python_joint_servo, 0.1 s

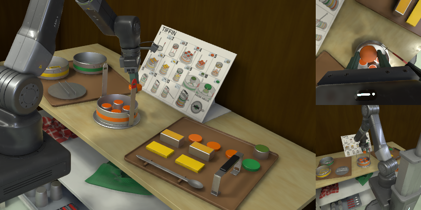R joints -14 36 97 -14 43 72, 544 18 903, 12 -14 -98, -75 -66 0, 49. Torso joints 434. Base. Camera -431 -1011 1552, 65 60 -46, 71 -69 10
arm.servo_j([-0.243, 0.627, 1.686, -0.238, 0.756, 1.259])
arm.gripper.move(0.049)
torso.move(0.434)
base.move(0.000, 0.000, 0.000)

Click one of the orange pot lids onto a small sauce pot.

arm.servo_j([-0.272, 0.608, 1.735, -0.240, 0.732, 1.295])
arm.gripper.move(0.035)
